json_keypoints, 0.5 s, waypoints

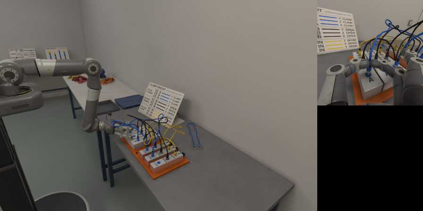R 620 -171 963, 88 -47 -8, -46 -88 4, 0, tips 0 -13 159, 30 95 176, 0 9 161, -30 95 176. Base. Camera 97 -1154 1619, 57 72 -41, 79 -61 3
{"arm": {"points": [514.3, -115.3, 972.9, 624.6, -162.3, 962.5, 615.3, -180.0, 963.3], "thumb": [0.0, -13.0, 159.2], "index": [30.3, 94.7, 176.1], "middle": [0.0, 9.0, 161.3], "ring": [-30.3, 95.0, 176.4]}, "base": [0.0, 0.0, 0.000]}

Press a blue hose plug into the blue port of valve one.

{"arm": {"points": [512.7, -114.0, 965.8, 621.6, -161.7, 946.8, 612.3, -179.3, 948.1], "thumb": [0.0, 3.3, 147.5], "index": [30.3, 94.4, 176.2], "middle": [0.0, -16.6, 141.8], "ring": [-30.3, 94.7, 176.5]}, "base": [-0.1, 0.0, 0.000]}
